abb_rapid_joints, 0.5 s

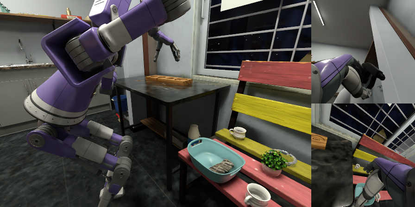R joints 153 11 -80 118 -97 102 -75, 415 70 520, 0 0 -100, 100 0 0, 96, tips 15 -12 123, 21 106 124, 4 106 125, -13 107 122. L joints 18 29 96 90 -44 -8 87, 32 843 498, 21 97 -15, 39 -23 -89, 55, tips 16 -11 124, 20 -82 126, 4 -80 125, -12 -79 122. Torso joints 242. Base. Camera 272 -713 551, 9 94 -33, 99 -11 -3
T_ROB_R: MoveAbsJ [152.7,11.4,-80.2,117.9,-96.9,101.9,-75.2], vmax, fine, tool0;
T_ROB_R: g_MoveTo 96.0;
T_ROB_R: Set_thumb [15.0,-12.0,123.1];
T_ROB_R: Set_index [21.1,105.6,124.2];
T_ROB_R: Set_middle [4.0,106.3,125.3];
T_ROB_R: Set_ring [-12.5,106.7,121.6];
T_ROB_L: MoveAbsJ [18.2,28.5,96.0,89.6,-44.0,-7.7,86.6], vmax, fine, tool0;
T_ROB_L: g_MoveTo 54.7;
T_ROB_L: Set_thumb [15.7,-11.1,124.4];
T_ROB_L: Set_index [20.2,-81.6,125.7];
T_ROB_L: Set_middle [4.0,-79.9,125.4];
T_ROB_L: Set_ring [-12.3,-78.7,121.6];
Set_torso [242.0];
Set_base [0.0,0.0,0.0];

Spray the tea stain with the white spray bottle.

T_ROB_R: MoveAbsJ [152.7,11.5,-80.2,118.0,-96.9,101.8,-75.2], vmax, fine, tool0;
T_ROB_L: MoveAbsJ [18.3,28.5,96.2,89.8,-44.5,-7.0,86.2], vmax, fine, tool0;
T_ROB_L: g_MoveTo 40.1;
T_ROB_L: Set_thumb [10.7,-19.0,123.4];
T_ROB_L: Set_index [21.5,-79.4,125.6];
T_ROB_L: Set_middle [4.1,-78.1,124.5];
T_ROB_L: Set_ring [-12.3,-79.3,121.5];
